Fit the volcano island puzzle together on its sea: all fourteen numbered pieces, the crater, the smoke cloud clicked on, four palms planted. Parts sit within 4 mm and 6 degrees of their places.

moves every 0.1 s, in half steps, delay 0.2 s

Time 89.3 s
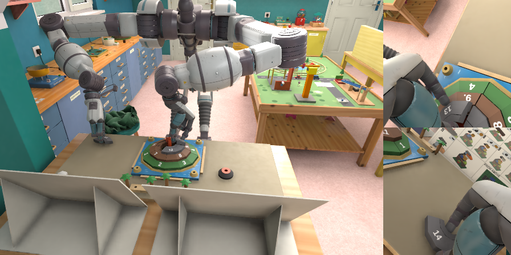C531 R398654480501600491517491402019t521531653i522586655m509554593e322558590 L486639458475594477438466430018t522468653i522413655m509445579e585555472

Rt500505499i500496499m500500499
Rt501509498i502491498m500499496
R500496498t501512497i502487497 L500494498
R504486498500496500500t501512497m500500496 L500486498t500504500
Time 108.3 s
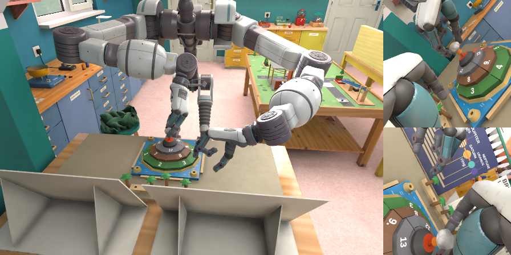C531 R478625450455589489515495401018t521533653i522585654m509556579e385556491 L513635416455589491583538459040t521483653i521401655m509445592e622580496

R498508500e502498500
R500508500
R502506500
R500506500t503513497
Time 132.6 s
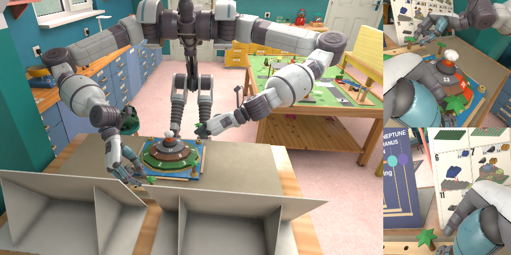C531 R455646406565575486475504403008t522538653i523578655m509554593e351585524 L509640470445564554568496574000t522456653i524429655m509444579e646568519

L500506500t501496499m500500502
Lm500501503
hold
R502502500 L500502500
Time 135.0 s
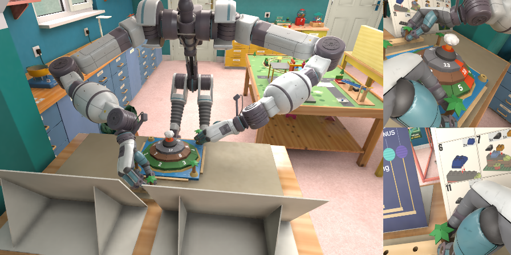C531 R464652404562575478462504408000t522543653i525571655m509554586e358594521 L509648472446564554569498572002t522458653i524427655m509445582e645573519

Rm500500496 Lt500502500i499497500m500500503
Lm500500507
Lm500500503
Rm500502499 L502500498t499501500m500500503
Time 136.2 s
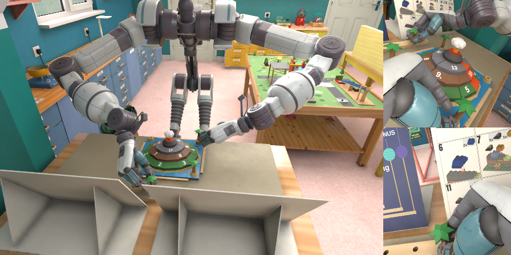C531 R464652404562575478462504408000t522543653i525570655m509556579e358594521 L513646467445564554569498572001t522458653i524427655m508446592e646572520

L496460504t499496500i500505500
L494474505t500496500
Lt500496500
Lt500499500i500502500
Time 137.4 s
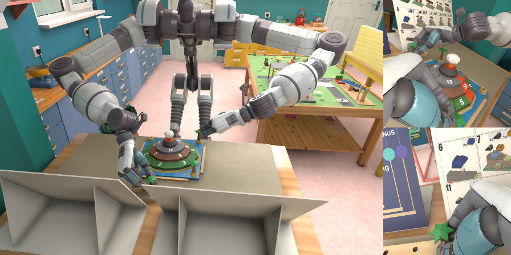C531 R464652404562575478462504408000t523543653i525570655m509556579e358594521 L512635470441565548565504576000t521452653i525436655m508446587e650569526

L494512503t500497499i500501500m500500501e495498492
L500514498t500498499i501500500m500500502
L502514498t500497499i500502500m500500502
L502514498t500496499m501500500
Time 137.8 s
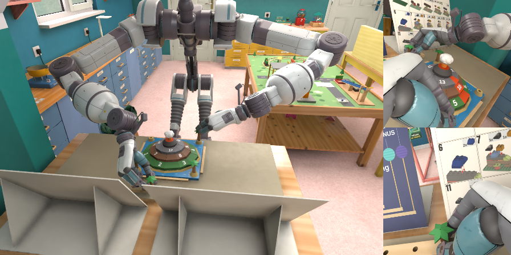C531 R463652404562575478462504408000t523543653i525570655m509556579e358594521 L509637472439565547565506576000t521453653i525436655m508446587e649569525

L500516498t499493498i501507498m500500498
Lt498489496i502510496m500500496
Lm500500496
Lm500500496
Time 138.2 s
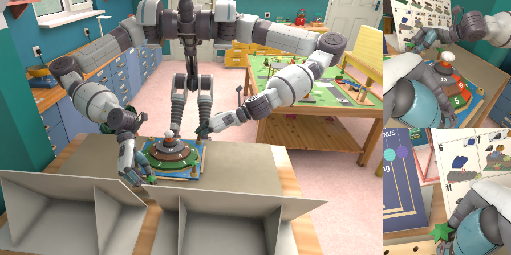C531 R464652404562575477462504408000t523543653i525571655m509556579e358594521 L509638472439564547565506576000t525452653i525436655m509446588e649570525

Lm500500496
Lm500500496
R500494500 L500508500t497489497i501511497m500499497
R500484500 L500504500m500499498
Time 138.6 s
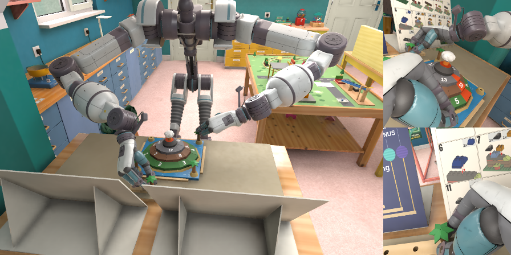C531 R464652404562575477462504408000t523543653i525571655m509556579e358594521 L509638472439564547565506576000t526451653i526436655m509445582e649570525

R499468510500496500500 L498494500
R495454527500490500500 L498484500
R487452560500476500500e453448531 L502472500498500498500
R482458593500464500500e437436549 L510462499497500494500t499490497i502510497
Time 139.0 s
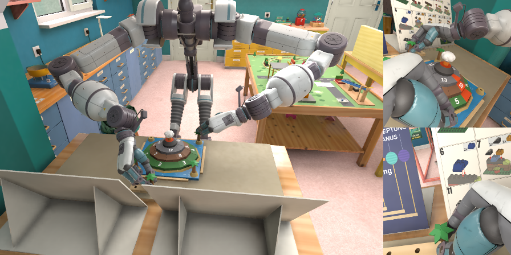C531 R464648405562575478463504407000t523543653i525571655m509556579e357593521 L509638471439564547565505576000t524451653i525436655m509444579e649569525

R478466609498460500500t501510497e434432560 L530462495491502487500t498500499i500500499m500500503
R478476613500458500500 L547468489484502480500t498517500i497478502m500501508
R480482613500456500500 L559474485481502476500t498529500i496469501m500500510
R480486611500456498500 L561480485481504474500t499528500i497467499m500500508
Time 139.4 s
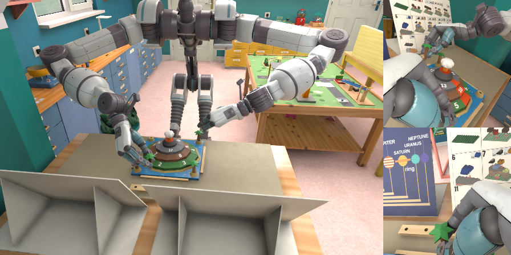C531 R460639423565575491484502401000t523543653i525571655m509556579e345581531 L512631471443569545565505576000t523452653i525436655m509445580e651564527

R480490609502456498500 L559482485481504474500i500489497m500500506
R481494605502458498500 L555484486481504476500i499491498m500500503e513474527
R484500606500458500500 L557486488479504476500m500500502
R482508609500456500500 L559486487479504474500
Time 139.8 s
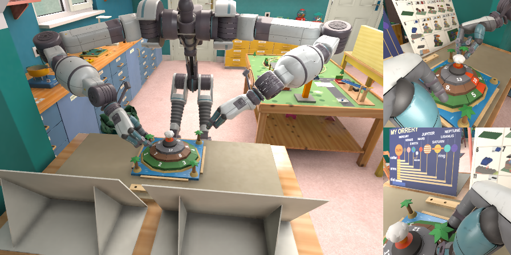C531 R456636447565576511514502401000t523543653i525571655m509556579e335569543 L526627467457583535567504574036t521481653i522405655m509445591e655558534

R485522598502460498500e481512548 L559488487479502474500i500499500
R489536580502468498500 L559488485479504474500
R493540549502480498500 L561488485479504474500
R496538523502490500500 L559488485479504474500
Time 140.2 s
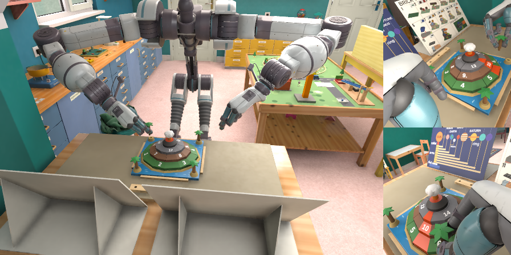C531 R453638470559576528542501409000t523543653i525571655m509556579e330568555 L539625464474594521569503572040t521484653i521401655m509445593e658554542

R499524506 L553490488481502476500
R500508502502498500500 L547492491484502480500
L535494492486502485500
R500500500 L521496494491502491500
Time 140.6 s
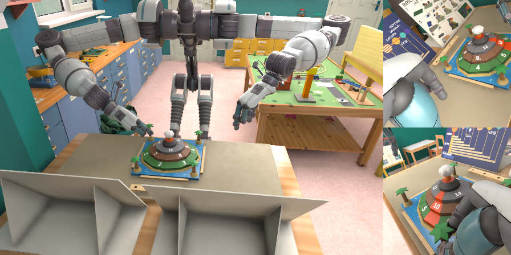C531 R451645477556575534550501414000t523543653i525571655m509556579e330572557 L552623460492599507571501570040t521484653i521401655m509445593e661554549

L512498497495502494500
hold
hold
hold
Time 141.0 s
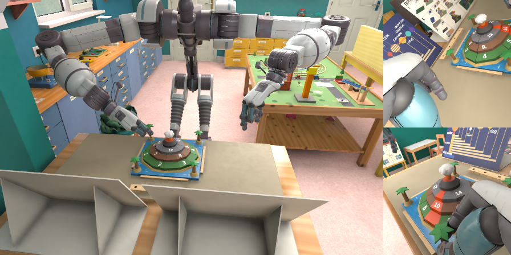C531 R451645478556575535551502414000t523543653i525571655m509556579e330572557 L558622459499600500572501569040t521484653i521401655m509445593e662554552

R502504500
R502506498
R504508496
R504508496498500500500
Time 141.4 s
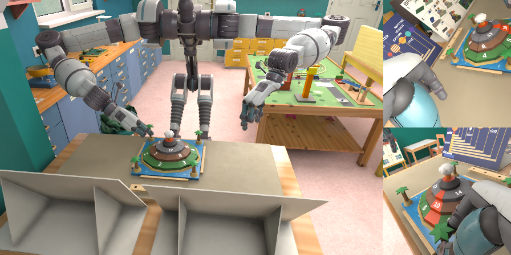C531 R452646477556575535551502414000t523543653i525571655m509556579e330572557 L558622459500600500572501569040t521484653i521401655m509445593e662554552

R502510500
R500510500
hold
hold
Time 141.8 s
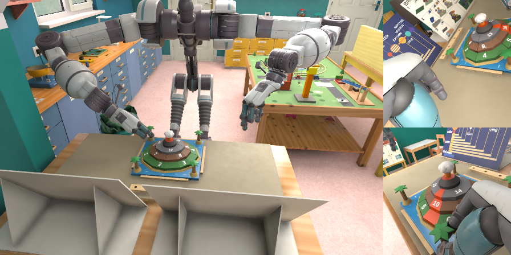C531 R452647477556575534551501414000t523543653i525571655m509556579e330573556 L558622459500600500572501569040t521484653i521401655m509445593e662554552

hold
Rt500505499i500495499
Rt499500500i500499500
Rt500499500i500501500
hold
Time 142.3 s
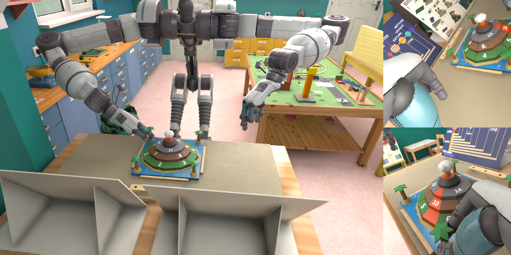C531 R452648477556575534551501414000t523543653i525571655m509556579e330574556 L558622459500600500572501569040t521484653i521401655m509445593e662554552

Rt500499500
Ri500501500
Rt501496500i500504500
hold
Rt500498500i499504500m500499503
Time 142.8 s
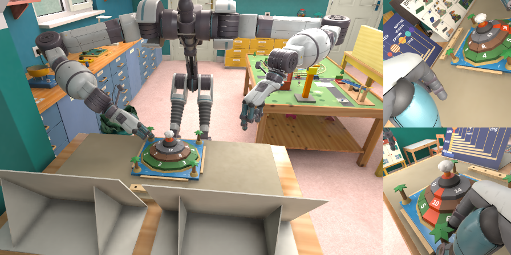C531 R452648477556575534551501414003t522541653i525573655m509556579e330574556 L558622459500600500572501569040t521484653i521401655m509445593e662554552

Rt499500500m500498508
Rm500498509
R498500498m500498505
R491500495m500499504
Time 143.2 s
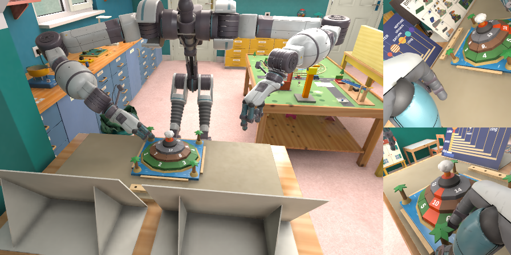C531 R452648477556575534551501414008t523538653i524577655m509555583e330574556 L558622459500600500572501569040t521484653i521401655m509445593e662554552

R485498492m500500503
R478494486t499504500i500495500m500502504
R472488483t499505500i500493500
R474480483t499505500i500493500
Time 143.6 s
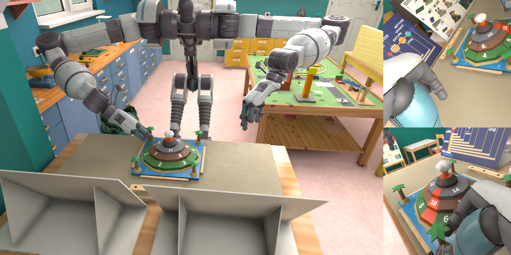C531 R450648476556575534551501414007t522538653i524578655m509553590e330574557 L558622459500600500572501569040t521484653i521401655m509445593e662554552

R480466486t500505500i501492500
R489458495t500505500i501493499e496480504
R500456502t500505500e494476505
R506466503t500505500
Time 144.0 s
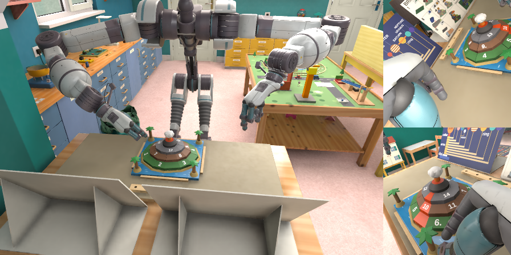C531 R445643472556575534551501414000t521544653i524570656m509555592e329573559 L558622459500600500572501569040t521484653i521401655m509445593e662554552

R504484502t500501500
Rt501504498i501495498m500500499
Ri501495499m500500497
Rt500504499m500499496
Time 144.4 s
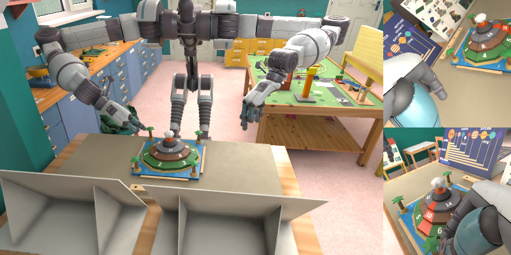C531 R446636473556576534551501414000t521548654i525566655m509555592e328569559 L558622459500600500572501569040t521484653i521401655m509445593e662554552

R507498507498502498500m500500496
R518494520491508493500m500500496
R525494525489510491500i500497499m500500498
R526498521
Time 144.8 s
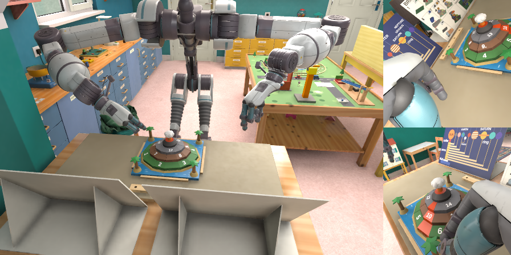C531 R446636473557575533550500414000t521548653i525564655m509554588e328569560 L558622459500600500572500569040t521484653i521401655m509445593e662554552

R521504512i500498499m500500501
R510512503t500504499i500501500m500500503
R502514500t500503499m500500504
R500514500
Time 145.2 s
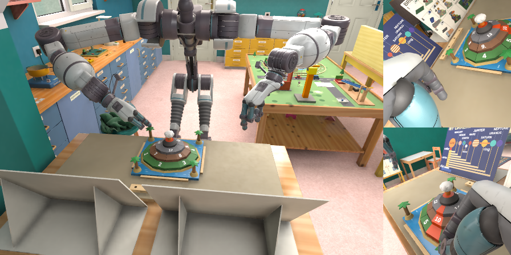C531 R451636477561575527546494412000t521547654i525563655m509554586e327569562 L558622459500600500572501569040t521484653i521401655m509445593e662554552

R500516502i500502501m500500502
R500516502t499504499m500500502
R500518500t499508498i501497499m500500501
Rt498513496i502489496m500500496
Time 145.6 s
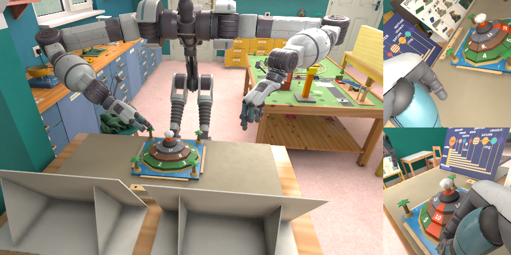C531 R452638477561574527546494412000t523547654i525563655m509554590e328571562 L558622459500600500572501569040t521484653i521401655m509445593e662554552

hold
Rm500500496
Rm500500496
R502512500m500500496
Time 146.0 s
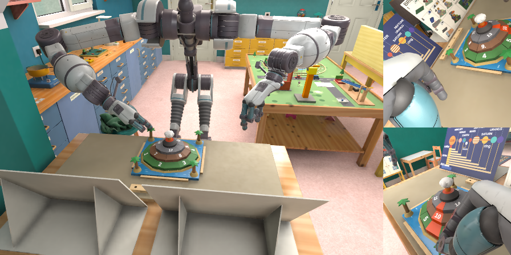C531 R451639477561574527547494412000t526549654i526564655m509554588e328571562 L558622459500600500572501569040t521484653i521401655m509445593e662554552

R502508500t497513496i501489496m500500496
R502502500m500500496
R502492498t497512496m500500496
R500478498498500502500t497512496m500501497
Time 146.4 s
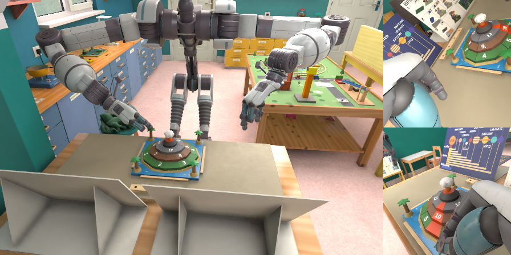C531 R452638477561574527546494412000t526549654i526564655m509554583e328571562 L558622459500600500572501569040t521484653i521401655m509445593e662554552

R494466499e495476507
R480462500497498508500t498508497i500493497m500501500e493474513
R460466500492498517500t498491500i498509501m500499506e491472525
R443474498488498521500t498479501i496530502m500500507e488472536
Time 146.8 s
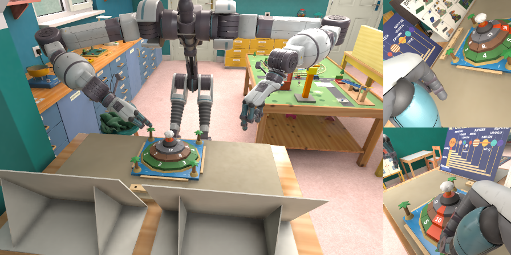C531 R451634477560575527546494412000t524550653i526565655m509555579e327568563 L558622459500600500572500569040t521484653i521401655m509445593e662554552

R437478499489496523500t499473501i497526500m500498510e490472533
R438482501489496525500t499475500i498518499m500498506
R439484499489496525500i499511498m500499505 L500500500
R439484497489496525500m499501503
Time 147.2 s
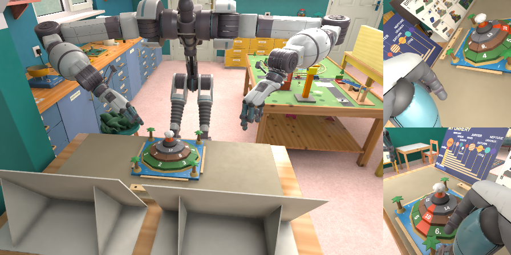C531 R438628477546586521549495413024t522527654i522591656m509554589e324561571 L558622459500600500572500569040t521484653i521401655m509445593e662554552

R437488499489496525500
R437488499487498526500
R437488499487498526500
R438488501487496526500
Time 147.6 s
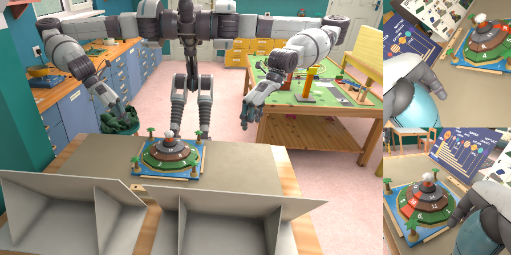C531 R426626476531594515552497415039t521517654i521599655m508554592e323559577 L558622459500600500572501569040t521484653i521401655m509445593e662554552

R438488501489496525500
R444488500489496523500
R450490500488498521500
R460494500492498517500
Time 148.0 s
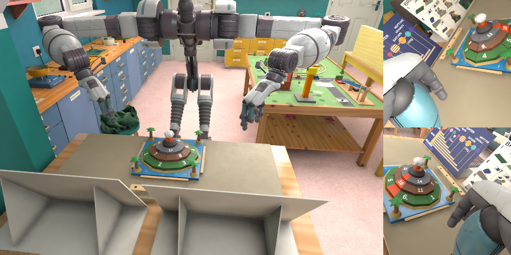C531 R412624476513599506554498416040t521517654i521599655m508554592e322557585 L558622459500600500572501569040t521484653i521401655m509445593e662554552

R474496499495498513500
R486498498
R494500499498500502500
hold
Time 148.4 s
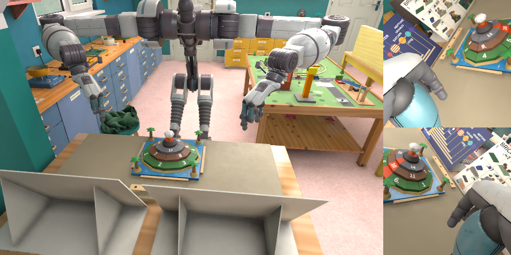C531 R402622476501600500556500417040t521517654i521599655m508554592e322557589 L558622459500600500572501569040t521484653i521401655m509445593e662554552

hold
hold
hold
hold
